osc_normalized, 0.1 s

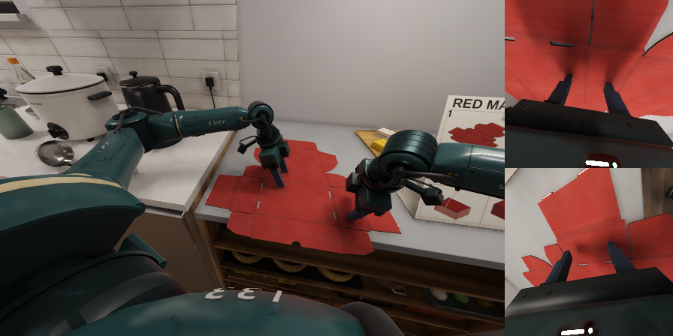R 479 -31 910, 31 7 -95, -92 -23 -32, 66. L 486 173 898, 9 -38 -92, 97 24 0, 59. Base. Head 32 40. Camera 100 45 1263, 65 41 -64, 53 -85 0

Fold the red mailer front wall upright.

[-0.137, 0.025, 0.019, 0.012, -0.044, 0.037, -0.20, 0.000, 0.000, 0.000, 0.000, 0.000, 0.000, -0.07, 0.000, 0.000, 0.000, 0.000, 0.000]
